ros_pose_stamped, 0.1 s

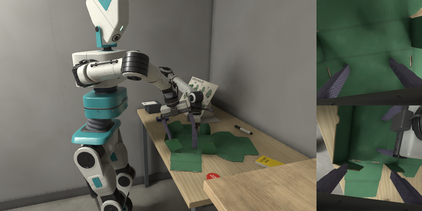R 465 -122 892, 28 7 -96, 96 0 28, 118. L 531 -1 795, -1 0 -100, 0 -100 0, 110. Base. Camera 474 -1093 1342, -13 95 -29, 99 13 -2
right_pose: {position: {x: 0.4650, y: -0.1219, z: 0.8918}, orientation: {x: 0.696, y: 0.703, z: 0.123, w: 0.075}}
right_gripper: {position: 0.1184}
left_pose: {position: {x: 0.5308, y: -0.0011, z: 0.7948}, orientation: {x: 1.000, y: -0.001, z: -0.007, w: 0.000}}
left_gripper: {position: 0.1099}
base: {forward: 0.0000, left: 0.0000, turn_left: 0.000}

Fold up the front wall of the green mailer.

right_pose: {position: {x: 0.4867, y: -0.1227, z: 0.8846}, orientation: {x: 0.693, y: 0.701, z: 0.141, w: 0.095}}
left_pose: {position: {x: 0.5272, y: -0.0004, z: 0.7799}, orientation: {x: 1.000, y: -0.001, z: -0.018, w: 0.000}}
left_gripper: {position: 0.1098}
base: {forward: -0.0001, left: 0.0000, turn_left: 0.000}
